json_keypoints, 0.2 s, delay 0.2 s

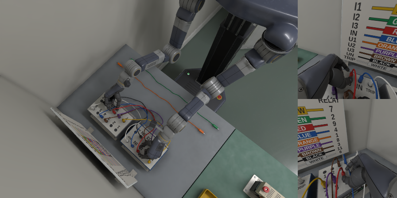R 707 -189 117, 51 46 -72, 73 -67 9, 9, tips 15 30 125, 15 64 126, 6 43 74, -10 40 65, -22 39 56. L 766 67 120, 45 -52 -72, -81 -58 -8, 9, tips 15 -30 125, 15 -64 125, 6 -43 70, -10 -40 66, -22 -40 58. Base. Camera 765 183 1082, -22 -26 -94, -68 73 -5
{"right": {"points": [645.3, -245.0, 203.3, 696.3, -179.7, 115.4, 717.5, -199.1, 118.0], "thumb": [14.8, 29.6, 124.6], "index": [15.1, 63.8, 125.7], "middle": [6.0, 43.0, 73.9], "ring": [-9.7, 40.1, 64.5], "little": [-21.7, 39.4, 56.5]}, "left": {"points": [711.8, 129.2, 206.5, 754.2, 58.2, 118.4, 777.3, 74.9, 120.7], "thumb": [14.9, -29.8, 124.6], "index": [15.1, -63.6, 125.4], "middle": [6.4, -43.3, 70.3], "ring": [-10.1, -40.1, 65.6], "little": [-21.8, -39.7, 57.6]}, "base": [0.0, 0.0, 0.000]}

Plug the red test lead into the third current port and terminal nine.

{"right": {"points": [641.6, -244.6, 254.9, 678.3, -196.7, 150.1, 702.1, -213.8, 154.8], "thumb": [14.5, 29.5, 124.3], "index": [15.1, 63.8, 124.7], "middle": [6.0, 43.3, 74.2], "ring": [-9.7, 40.0, 65.8], "little": [-21.7, 39.4, 58.1]}, "left": {"points": [704.5, 122.5, 258.5, 734.3, 71.7, 153.0, 759.1, 86.4, 156.9], "thumb": [15.3, -29.3, 124.0], "index": [15.0, -63.4, 125.3], "middle": [6.3, -43.2, 73.3], "ring": [-10.0, -40.2, 66.7], "little": [-20.8, -39.7, 59.5]}}
